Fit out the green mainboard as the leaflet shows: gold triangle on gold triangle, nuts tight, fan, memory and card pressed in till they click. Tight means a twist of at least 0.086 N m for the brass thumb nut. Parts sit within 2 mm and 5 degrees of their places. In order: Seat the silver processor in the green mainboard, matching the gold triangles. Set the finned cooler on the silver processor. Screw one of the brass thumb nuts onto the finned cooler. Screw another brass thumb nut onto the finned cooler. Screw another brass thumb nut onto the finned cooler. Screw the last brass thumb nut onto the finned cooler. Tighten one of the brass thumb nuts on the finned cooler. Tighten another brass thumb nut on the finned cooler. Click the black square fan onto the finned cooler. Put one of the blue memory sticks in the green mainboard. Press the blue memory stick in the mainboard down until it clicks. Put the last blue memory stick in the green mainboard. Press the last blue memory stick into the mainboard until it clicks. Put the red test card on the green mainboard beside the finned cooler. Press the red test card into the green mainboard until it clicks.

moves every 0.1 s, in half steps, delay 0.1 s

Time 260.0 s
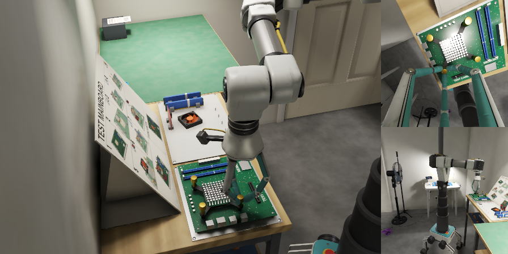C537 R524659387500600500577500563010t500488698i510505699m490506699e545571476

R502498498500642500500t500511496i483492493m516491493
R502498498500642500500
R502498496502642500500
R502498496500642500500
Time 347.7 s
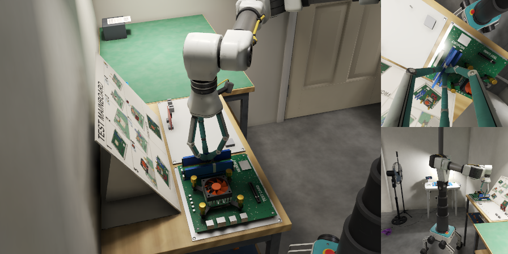C537 R506656422500600500522500402001t500489699i503503699m495503699e553581500

R500500498
hold
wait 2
R502500496500498500500t500519492m522487488
R502504498t500520492i477485487m522486488
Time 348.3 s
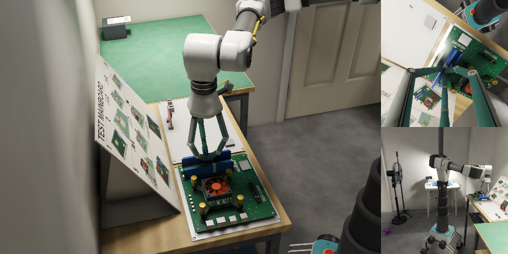C537 R506657422500600500522500402001t500489699i503503699m495503699e554581500

R502510498
R502514498500498500500
R502518498
R502518498
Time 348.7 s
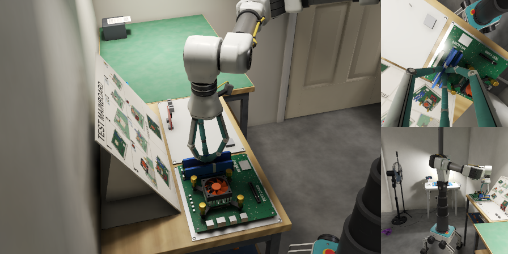C537 R506658422500600500523500403001t500490698i503504699m496504699e554582500

R502516498m523486488
R504514498
R502510498
hold
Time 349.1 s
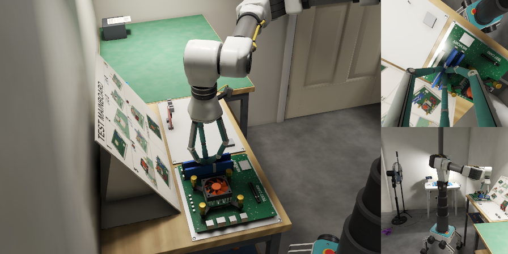C537 R506660422500600500524500403001t500490698i503504698m495504699e554583500

hold
R504504498t500510497i488492495m512493495
R504500498t500499500i500499500m500500501
R504498498i501500500m499500500
Rt500499500i501500500m499500500
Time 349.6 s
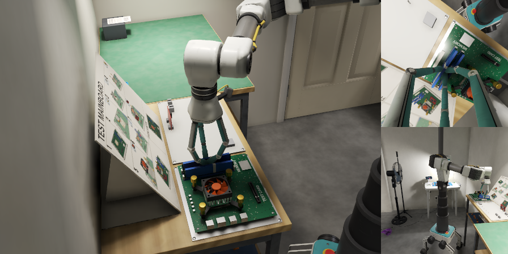C537 R506660422500600500524500403005t500488699i504505699m494505700e554583500

R502498498t500499500i502500500m499500499
Rt500498499i502501499m498501499
Rt500496499i504502499m497501499
Rt500497500
Rt500500501i504502501m496502501
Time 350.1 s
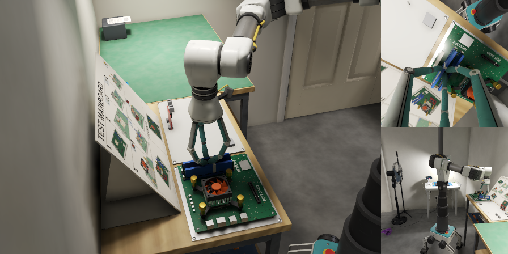C537 R506660422500600500523500403012t500484698i507507698m491506698e554583500

Ri505501501
Rt500501501m497501501
hold
R500490498
